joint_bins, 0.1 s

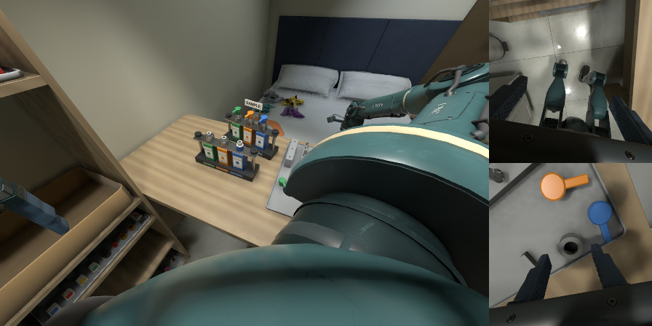R joints 46 103 -89 67 -60 57 -48, 182 -729 62, 1 1 -100, 3 -100 -1, 54. L joints 155 26 -132 120 -39 67 -119, 334 112 331, 0 0 -100, 0 -100 0, 110. Torso joints 415. Base. Head -45 45. Camera 87 -58 545, 50 -50 -71, -71 -71 0

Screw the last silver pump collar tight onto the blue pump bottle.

128 126 122 127 132 121 125 125 128 128 128 128 128 128 128 255 128 128 128 128 128 128
